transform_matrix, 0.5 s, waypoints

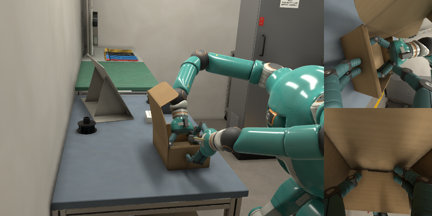R 497 58 30, -10 62 -78, -96 -27 -10, 71, tips 0 -46 145, 12 43 146, -12 43 146. L 479 89 93, 32 -84 -44, -17 -51 84, 68, tips 0 40 139, 12 -45 143, -12 -46 143. Base. Camera 696 1137 566, -9 -95 -31, -100 8 5
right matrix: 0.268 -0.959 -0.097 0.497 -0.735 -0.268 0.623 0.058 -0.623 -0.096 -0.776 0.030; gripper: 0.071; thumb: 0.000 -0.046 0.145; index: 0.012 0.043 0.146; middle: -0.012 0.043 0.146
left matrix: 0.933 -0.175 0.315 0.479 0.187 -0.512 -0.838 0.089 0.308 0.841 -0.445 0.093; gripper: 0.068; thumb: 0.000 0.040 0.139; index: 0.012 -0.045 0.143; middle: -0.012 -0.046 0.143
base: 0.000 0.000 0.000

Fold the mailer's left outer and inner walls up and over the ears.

right matrix: 0.273 -0.957 -0.098 0.495 -0.731 -0.273 0.625 0.064 -0.625 -0.099 -0.774 0.028; gripper: 0.072; thumb: 0.000 -0.045 0.145; index: 0.012 0.044 0.146
left matrix: 0.923 -0.247 0.295 0.475 0.190 -0.375 -0.907 0.090 0.335 0.894 -0.299 0.106; gripper: 0.063; thumb: 0.000 0.045 0.145; index: 0.012 -0.042 0.150; middle: -0.012 -0.039 0.150
